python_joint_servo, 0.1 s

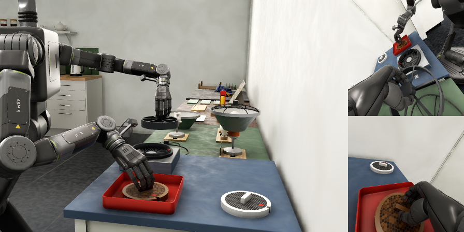R joints 2 36 -35 120 -22 -92 108, 393 -285 55, 40 0 -92, 45 -87 20, 30, tips 15 23 125, 21 69 126, 4 68 125, -12 69 121, -28 71 109. L joints 77 47 -84 70 -60 76 97, 496 254 169, 0 0 -100, 14 99 0, 34, tips 16 -22 124, 21 -71 125, 4 -72 125, -13 -65 121, -28 -67 109. Torso joints 396. Base. Camera 316 -1291 461, 16 97 -19, 99 -16 2
right.servo_j([0.028, 0.624, -0.610, 2.093, -0.386, -1.605, 1.881])
right.gripper.move(0.030)
right.move_thumb(0.015, 0.023, 0.125)
right.move_index(0.021, 0.069, 0.126)
right.move_middle(0.004, 0.068, 0.125)
right.move_ring(-0.012, 0.069, 0.121)
right.move_little(-0.028, 0.071, 0.109)
left.servo_j([1.338, 0.827, -1.474, 1.219, -1.049, 1.323, 1.696])
left.gripper.move(0.034)
left.move_thumb(0.016, -0.022, 0.124)
left.move_index(0.021, -0.071, 0.125)
left.move_middle(0.004, -0.072, 0.125)
left.move_ring(-0.013, -0.065, 0.121)
left.move_little(-0.028, -0.067, 0.109)
torso.move(0.396)
base.move(0.000, 0.000, 0.000)

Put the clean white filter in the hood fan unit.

right.servo_j([0.089, 0.653, -0.576, 2.156, -0.313, -1.654, 1.805])
right.gripper.move(0.029)
right.move_thumb(0.015, 0.025, 0.125)
right.move_ring(-0.013, 0.070, 0.121)
right.move_little(-0.027, 0.071, 0.109)
left.gripper.move(0.019)
left.move_thumb(0.017, -0.041, 0.119)
left.move_index(0.020, -0.059, 0.122)
left.move_middle(0.004, -0.063, 0.122)
left.move_ring(-0.013, -0.066, 0.121)
torso.move(0.397)
